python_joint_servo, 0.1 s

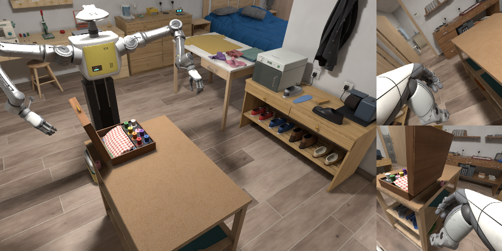R joints 66 113 -106 121 164 -19 -49, 374 -448 121, -10 49 -86, 98 19 0, 46, tips 14 20 134, 25 81 136, 7 82 135, -11 82 131. L joints 41 103 -68 121 42 -30 73, 564 497 193, 9 -6 -99, -99 -9 -9, 50, tips 13 -18 134, 25 -83 136, 7 -83 135, -11 -84 131. Torso joints 726. Base. Camera 1837 -477 1054, -65 47 -59, 57 82 2
right.servo_j([1.157, 1.976, -1.842, 2.112, 2.866, -0.334, -0.850])
right.gripper.move(0.046)
right.move_thumb(0.014, 0.020, 0.134)
right.move_index(0.025, 0.081, 0.136)
right.move_middle(0.007, 0.082, 0.135)
right.move_ring(-0.011, 0.082, 0.131)
left.servo_j([0.716, 1.792, -1.187, 2.119, 0.732, -0.522, 1.270])
left.gripper.move(0.050)
left.move_thumb(0.013, -0.018, 0.134)
left.move_index(0.025, -0.083, 0.136)
left.move_middle(0.007, -0.083, 0.135)
left.move_ring(-0.011, -0.084, 0.131)
torso.move(0.726)
base.move(0.000, 0.000, 0.000)

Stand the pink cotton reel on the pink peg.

right.servo_j([1.156, 1.957, -1.827, 2.104, 2.843, -0.328, -0.813])
right.gripper.move(0.045)
right.move_thumb(0.013, 0.020, 0.134)
right.move_middle(0.007, 0.082, 0.136)
left.servo_j([0.717, 1.791, -1.187, 2.118, 0.733, -0.522, 1.269])
left.move_index(0.025, -0.083, 0.135)
left.move_middle(0.007, -0.084, 0.136)
